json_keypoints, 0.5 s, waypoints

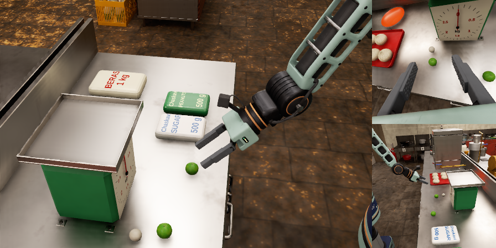R 612 28 221, 75 29 -60, 29 -95 -10, 59. Camera 566 616 791, 11 -77 -63, -99 -14 1
{"arm": {"points": [522.8, -5.7, 293.6, 601.0, 66.2, 225.2, 623.7, -9.2, 217.6]}}

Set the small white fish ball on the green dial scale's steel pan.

{"arm": {"points": [654.1, 104.8, 150.2, 721.8, 156.8, 57.2, 735.3, 78.9, 57.0]}}
